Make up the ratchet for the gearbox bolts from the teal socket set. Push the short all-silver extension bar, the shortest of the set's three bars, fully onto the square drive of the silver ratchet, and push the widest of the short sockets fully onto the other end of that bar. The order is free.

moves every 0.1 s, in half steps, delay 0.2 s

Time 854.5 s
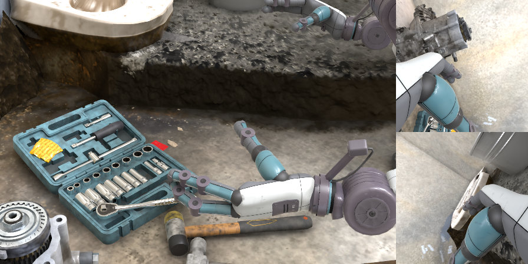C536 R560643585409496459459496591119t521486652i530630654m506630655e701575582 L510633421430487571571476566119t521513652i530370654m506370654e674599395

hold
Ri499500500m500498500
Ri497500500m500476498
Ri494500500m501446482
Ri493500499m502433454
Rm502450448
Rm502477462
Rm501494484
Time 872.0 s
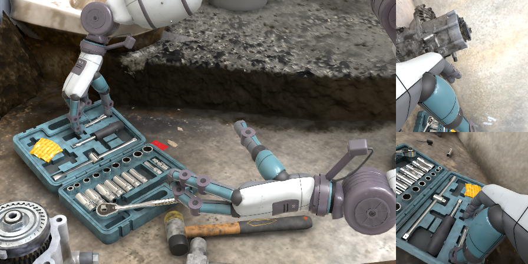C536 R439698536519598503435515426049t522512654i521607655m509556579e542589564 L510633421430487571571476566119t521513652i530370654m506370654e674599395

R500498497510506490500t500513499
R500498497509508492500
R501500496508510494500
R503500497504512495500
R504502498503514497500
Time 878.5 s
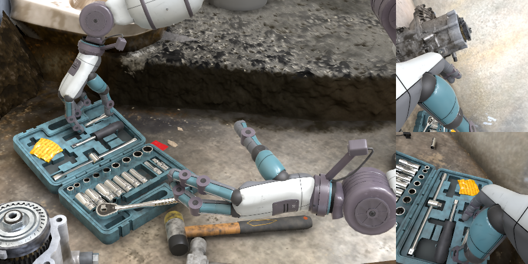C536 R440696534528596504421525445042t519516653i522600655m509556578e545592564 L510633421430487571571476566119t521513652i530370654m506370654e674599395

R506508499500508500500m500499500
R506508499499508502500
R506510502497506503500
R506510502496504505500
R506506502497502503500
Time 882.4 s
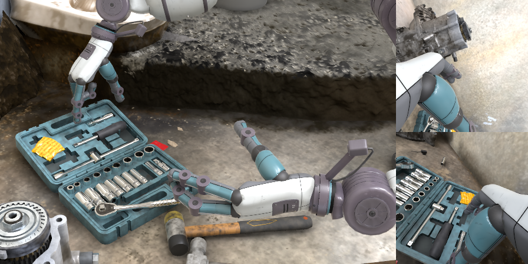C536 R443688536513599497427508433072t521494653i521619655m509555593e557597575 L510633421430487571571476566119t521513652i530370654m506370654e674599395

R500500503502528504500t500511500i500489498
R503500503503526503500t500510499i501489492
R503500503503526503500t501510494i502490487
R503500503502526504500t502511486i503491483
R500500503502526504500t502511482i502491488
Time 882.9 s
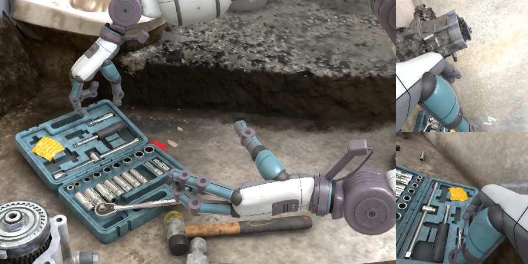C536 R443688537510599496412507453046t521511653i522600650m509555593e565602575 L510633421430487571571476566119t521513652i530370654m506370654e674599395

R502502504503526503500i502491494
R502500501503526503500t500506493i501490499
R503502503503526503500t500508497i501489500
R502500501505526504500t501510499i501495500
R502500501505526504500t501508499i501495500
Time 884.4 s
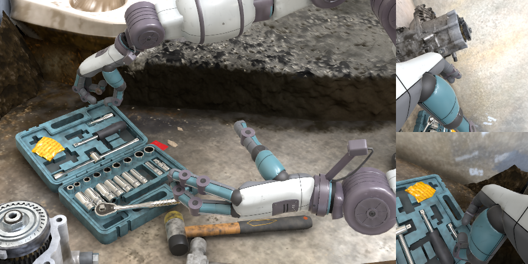C536 R444688539500600499404500527008t524537633i526577636m509554593e578610566 L510633421430487571571476566119t521513652i530370654m506370654e674599395

R500508503503526503500t500502500i500498500
R499510502503526503500t500501501i500502501m500500502e487498481
R498512499503526503500m500500501e479494494
R497514503503526503500e474492497
R497516503502526501500e474492491
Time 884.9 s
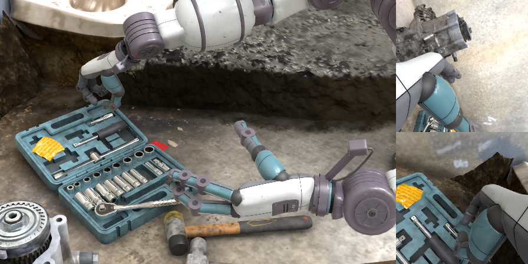C536 R444690540497600501413497550005t524539633i527576635m509554593e576609563 L510633421430487571571476566119t521513652i530370654m506370654e674599395

R497516503502526501500e478494479
R497514500503526503500e483496468
R500514500503524503500
R499512502502518501500
R499506502502510501500
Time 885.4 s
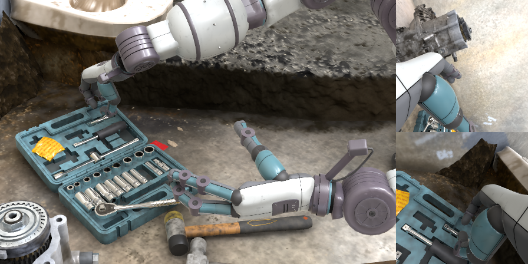C536 R444695540495600504428494569006t524540633i527577635m509554593e570608559 L510633421430487571571476566119t521513652i530370654m506370654e674599395

hold
hold
hold
R501492498498488499500t500496500i499504500
R503484497498476496500t500493500i499507500
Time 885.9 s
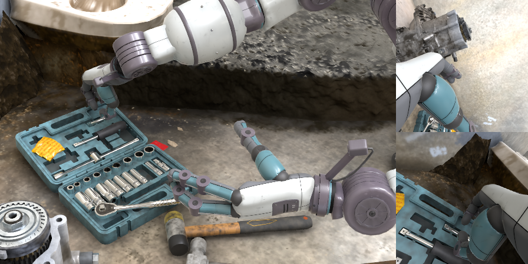C536 R443696541494600505433493574006t524540633i527577635m509554593e569607555 L510633421430487571571476566119t521513652i530370654m506370654e674599395

R503480500498470496500t500490500i499510500
R501480498497468497500t500489500i499511500
R503480500497468497500t499489503i498511503
R501480498497468497500t497489509i497510508
R503484497497466497500t497489514i497509512
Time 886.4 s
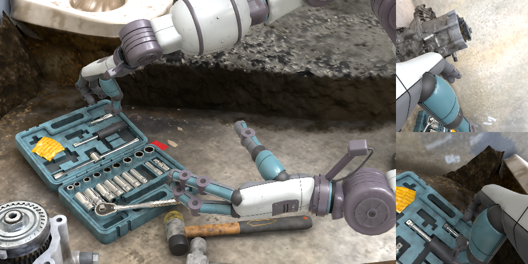C536 R444691540496600502417496556023t524528633i525589635m509554593e572608563 L510633421430487571571476566119t521513652i530370654m506370654e674599395

R501490498495466496500t498490515i498507515e498486553
R500494500495468496500t502490511i499510511e494484552
R498496499495468496500t502492506i500508506
R498498496495468496500i500506502
R496498499497468497500t499497501
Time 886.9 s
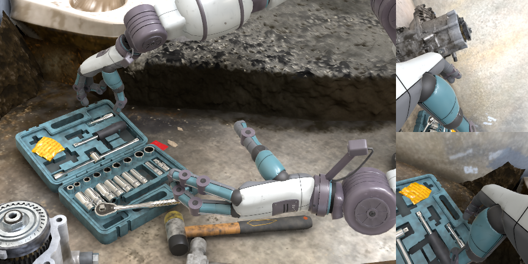C536 R444688539499600500404499529048t522511652i522605654m509554593e573605576 L510633421430487571571476566119t521513652i530370654m506370654e674599395

R496500499497468497500
R500502497495466496500
R498500499497466495500t499499500
R497500497497468495500
R497500497495468496500
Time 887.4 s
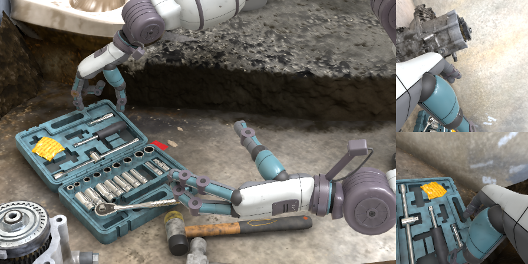C536 R444688538502600498400502498054t522507654i522609655m509554593e570600586 L510633421430487571571476566119t521513652i530370654m506370654e674599395

R497500497495468496500
R497500497495468496500
R497500497495468496500
R497500500497468495500
R497500497497468495500
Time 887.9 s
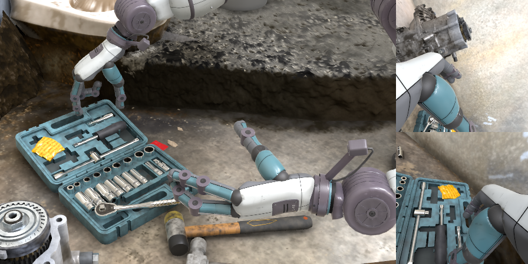C536 R443688537506600497405505468054t521507654i522609655m509554593e562593593 L510633421430487571571476566119t521513652i530370654m506370654e674599395

R496498499497468495500
R497500497495468496500e466476498
R497500497497468497500
R497500497498468496500
R498498496498472496500
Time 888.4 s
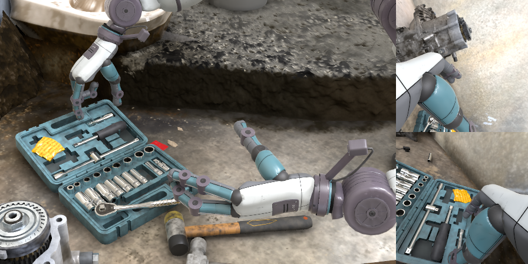C536 R443688536510599497419506441054t521507654i522609655m509554593e553586595 L510633421430487571571476566119t521513652i530370654m506370654e674599395

R500500497497478497500
R498500499497486497500
R498500499
hold
hold
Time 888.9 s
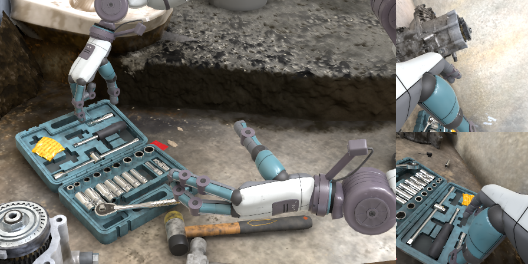C536 R443688536513599497433507426054t521507654i522609655m509554593e547584590 L510633421430487571571476566119t521513652i530370654m506370654e674599395

R497514500
R495530503502502501500
R495536503
R495530503
R496522502
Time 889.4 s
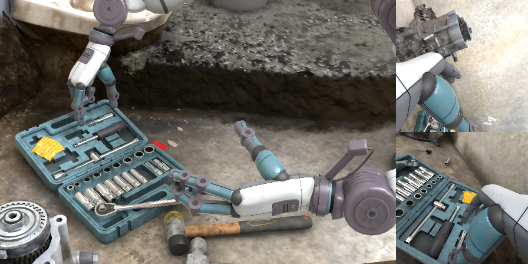C536 R442692536513599497432507427054t521507654i522609655m509554593e546585587 L510633421430487571571476566119t521513652i530370654m506370654e674599395

R497514500
R497510500
R497508503
R499506502
hold
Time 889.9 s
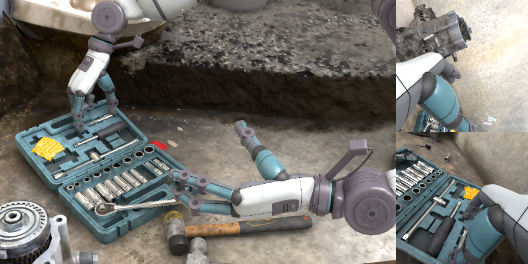C536 R441697536513599497432507427054t521507654i522609655m509554593e544586582 L510633421430487571571476566119t521513652i530370654m506370654e674599395

hold
hold
hold
R500504500
hold
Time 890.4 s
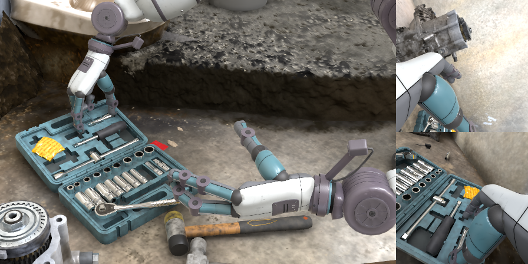C536 R441698537513599497432507427055t521507654i522609655m509554593e544586581 L510633421430487571571476566119t521513652i530370654m506370654e674599395

R500504500
hold
hold
R500500500
hold
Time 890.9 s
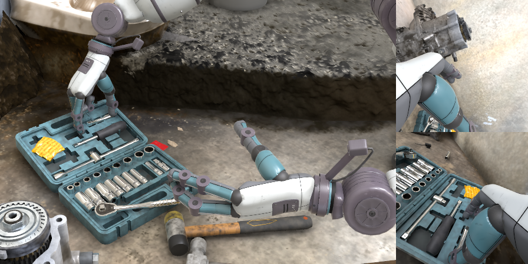C536 R441698537513599497432507427055t521507654i522609655m509554593e544586580 L510633421430487571571476566119t521513652i530370654m506370654e674599395

R500502500
R499504502
hold
Rt500500499
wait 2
Rt499501500
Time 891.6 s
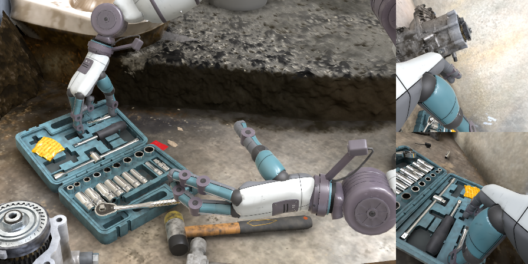C536 R441699537513599498432507427055t522506653i522609655m509554593e543586580 L510633421430487571571476566119t521513652i530370654m506370654e674599395

hold
hold
R500504500i499500500
hold
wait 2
Rt499505501i500497500
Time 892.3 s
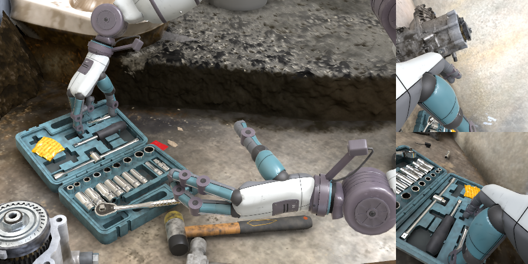C536 R441699537513599498432507427055t522506653i521610655m509554593e543586579 L510633421430487571571476566119t521513652i530370654m506370654e674599395

Rt500507498i501494499
Rt501511491i501497498
Rt501510491i500499500
Rt500506501i501495501m500500498
Rt499504506i501488502m500500496
Rt499504506i501486501
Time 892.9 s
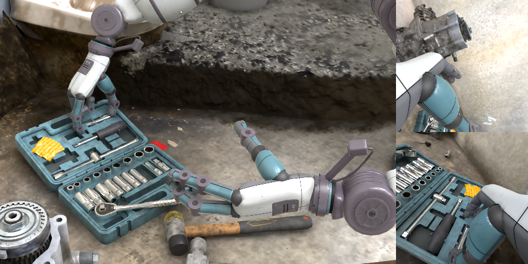C536 R441699537513599498432507427052t523511648i521612653m509554593e543586579 L510633421430487571571476566119t521513652i530370654m506370654e674599395

Rt500510501i501483500m500500496
Rt500511499m500500496
Rt500512499i501484500m500500496
Rt500513499i501483500m500500496
Rt500514499i501482500m500500496
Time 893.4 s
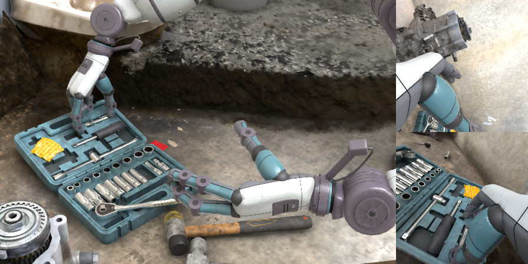C536 R440699537513599497432507427049t522512653i521608654m509554587e543586579 L510633421430487571571476566119t521513652i530370654m506370654e674599395

Rt501515498i502481499m500500496
hold
Ri502482499m500501497
Rt500516499
Rm500501498
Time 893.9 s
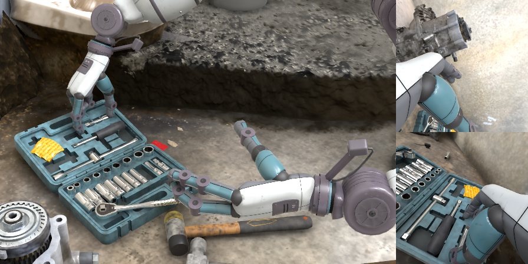C536 R440699537512599497432506427049t522512652i521607654m509555581e543586579 L510633421430487571571476566119t521513652i530370654m506370654e674599395

hold
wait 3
R502502501504500495500
R502500501508502491500
R501500498509502489500
Rt501515499
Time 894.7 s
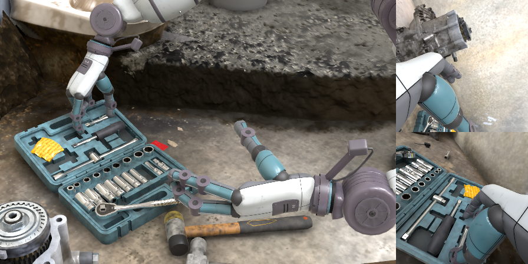C536 R440698536514599498432509427049t522512653i521607654m509556579e543586579 L510633421430487571571476566119t521513652i530370654m506370654e674599395

R502502501
R500500500500500500500
Ri502481500 L500500500
Ri502484500
hold
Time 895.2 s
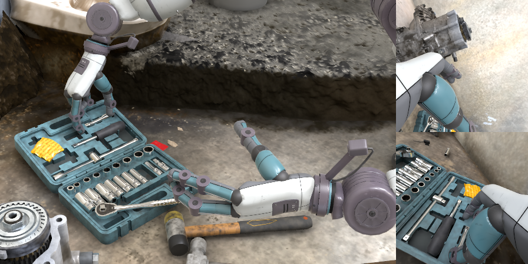C536 R440698536517599500431512428045t523513653i522601654m509556579e541584578 L510633421430487571571476566119t521513652i530370654m506370654e674599395

Ri501489499
Rt499515498
hold
hold
hold
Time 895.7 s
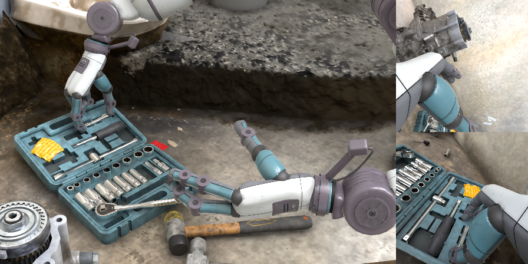C536 R440697536517599500431512428045t523513653i522601655m509556579e541584579 L510633421430487571571476566119t521513652i530370654m506370654e674599395

Rt500515499
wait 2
R501506498505500494500
R501504498509500489500
R500502497512502489500
R500502497513502487500t500514499
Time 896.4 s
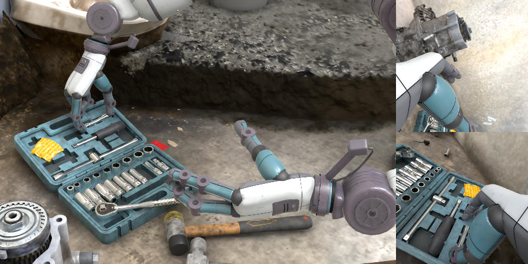C536 R440697536518598501431513428045t523513653i522601655m509556579e540584578 L510633421430487571571476566119t521513652i530370654m506370654e674599395

R499500494511504486500t500513499
R501500496510506488500
R501502496510508490500
R503504497508508491500
R504504498505510494500
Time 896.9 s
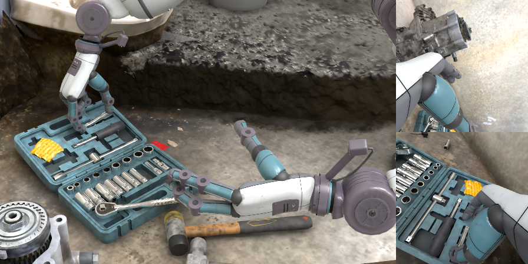C536 R440696536528596509431526432044t523515653i522602654m509556579e535581573 L510633421430487571571476566119t521513652i530370654m506370654e674599395

R507506498503514497500
R507508498500514500500
R508508499499514502500
R508508499499512502500
R507508501497512500500
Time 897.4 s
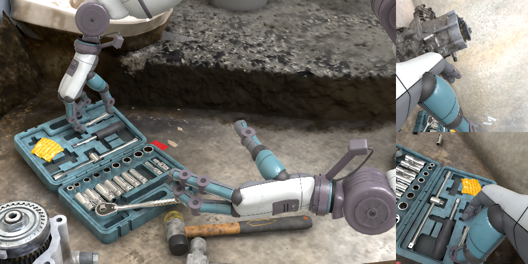C536 R441696534531595508425529441043t523515653i522602654m509556579e536581574 L510633421430487571571476566119t521513652i530370654m506370654e674599395

R507510501497510503500
R507510501497506503500
R506510502497502503500
R506510502497502503500
Rt499510499
